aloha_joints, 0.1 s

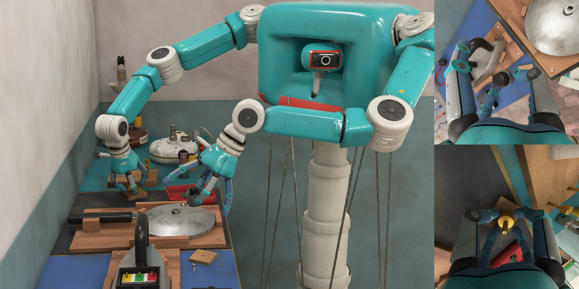R joints 60 38 -81 50 86 -86 -133, 472 -358 35, -36 -15 -92, -87 41 28, 37, tips 0 -25 123, 25 0 123, 0 24 124, -25 0 123. L joints 54 24 -48 76 -131 65 -76, 593 67 156, 41 -33 -85, -61 -79 2, 21, tips 0 16 123, 75 0 122, 0 -19 122, -75 0 122. Torso joints 551. Base. Camera 1342 927 617, -66 -70 -29, -73 69 0
[0.944, 0.417, -0.842, 1.333, -2.290, 1.137, -1.335, 0.17, 0.000, 0.016, 0.123, 0.075, 0.000, 0.122, 0.000, -0.019, 0.122, -0.075, 0.000, 0.122, 1.053, 0.659, -1.407, 0.864, 1.509, -1.505, -2.328, 0.29, 0.000, -0.025, 0.123, 0.025, 0.000, 0.123, 0.000, 0.024, 0.124, -0.025, 0.000, 0.123, 0.551, 0.000, 0.000, 0.000]

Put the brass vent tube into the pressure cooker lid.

[0.945, 0.418, -0.841, 1.334, -2.290, 1.138, -1.334, 0.06, 0.000, 0.002, 0.116, 0.076, 0.000, 0.121, 0.000, 0.001, 0.112, -0.075, 0.000, 0.122, 1.047, 0.658, -1.407, 0.867, 1.505, -1.496, -2.325, 0.22, 0.000, -0.020, 0.123, 0.020, 0.000, 0.123, 0.000, 0.018, 0.124, -0.019, 0.000, 0.123, 0.551, 0.000, 0.000, 0.000]
